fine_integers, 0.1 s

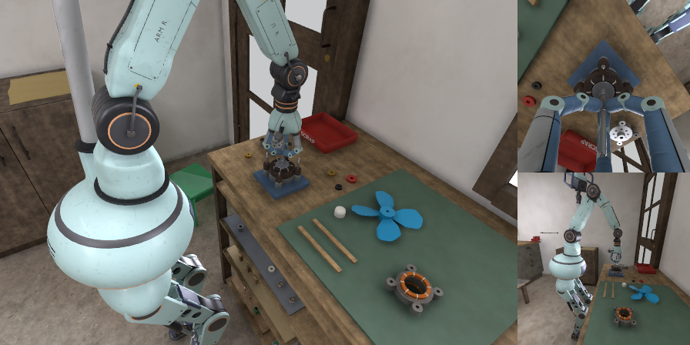R 371 -32 110, 0 0 -100, -24 97 0, 4, tips 0 -11 132, 9 5 132, -8 5 132. Base. Camera -101 -642 666, 42 65 -63, 85 -53 1
37128,-3201,11007,-3826,31150,-60,442,0,-1149,13176,898,514,13172,-753,454,13204,0,0,0

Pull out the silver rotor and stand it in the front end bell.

37128,-3201,13807,-3827,31146,-70,0,0,-71,12364,-579,-296,11980,651,-443,12002,3,-3,0
